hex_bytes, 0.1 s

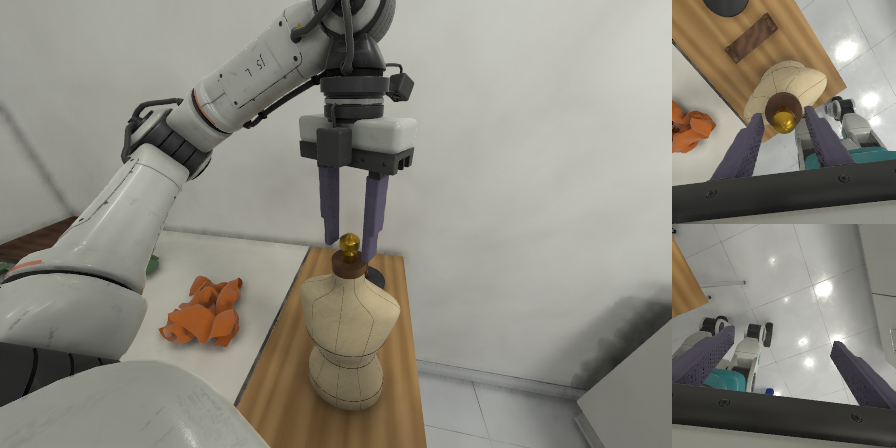R 387 190 -57, 0 100 0, 77 0 -64, 128. L 20 188 269, 1 100 0, 79 0 -62, 54. Base. Head 40 30. Camera 565, 0 50 86, 100 0 0

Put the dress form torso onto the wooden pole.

8008008008008008000008087F9743800800800931800800800800800
